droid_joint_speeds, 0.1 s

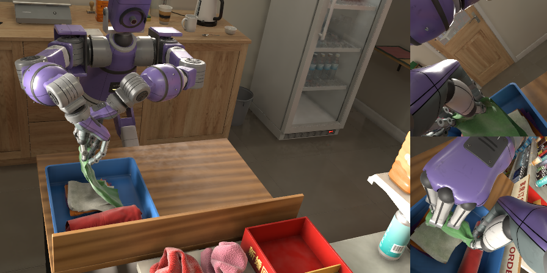R joints 131 32 -79 50 108 -93 -70, 635 -216 204, 9 -20 -98, 1 98 -20, 0, tips 15 36 126, 22 51 126, 4 51 127, -13 47 121. L joints 131 2 -88 65 117 -50 -35, 549 -214 203, 10 -21 -97, 1 98 -21, 0, tips 13 -36 125, 20 -49 125, 4 -50 126, -12 -47 122. Torso joints 334. Base. Camera 1634 -404 927, -75 41 -52, 39 91 16

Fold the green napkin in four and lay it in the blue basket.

[0.02, 0.04, -0.02, 0.02, -0.06, -0.02, -0.04, 1.00, 0.000, 0.000, 0.000, 0.000, 0.000, 0.000, 0.000, 0.000, 0.000, 0.000, 0.000, 0.000, -0.02, -0.07, 0.00, -0.06, -0.02, 0.01, 0.01, 1.00, 0.000, 0.000, 0.000, 0.000, 0.000, 0.000, 0.000, 0.000, 0.000, 0.000, 0.000, 0.000, 0.000, 0.000, 0.000, 0.00]
